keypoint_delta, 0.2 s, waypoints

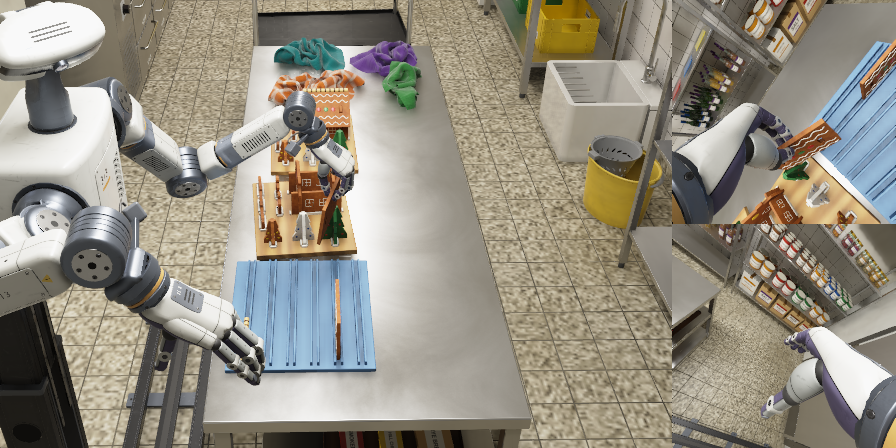R -154 760 746, 0 100 0, 100 0 1, 96, tips 15 -12 123, 21 106 124, 4 106 125, -13 107 122, -28 104 102. L 0 1100 1635, -11 98 14, -96 -15 25, 3, tips 15 -37 125, 24 -56 125, 6 -56 126, -10 -41 57, -22 -41 52. Base. Camera 2189, 0 59 81, 100 -1 0

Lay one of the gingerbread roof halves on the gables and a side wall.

R500500500 L498481537494494519484496517t501487496i499506498m500505497r500500500l500499499 B500500500
